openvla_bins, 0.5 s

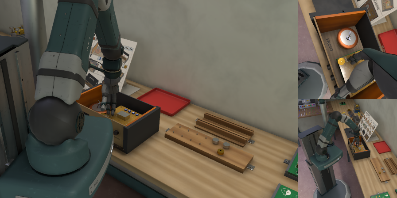R -161 43 1163, -14 98 -14, 9 16 98, 96, tips 15 -12 123, 21 106 124, 4 107 125. Base. Camera 722, 5 -88 -48

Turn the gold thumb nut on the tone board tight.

110 133 116 128 120 122 255 128 128 128 128 128 128 128 128 128 128 128 128
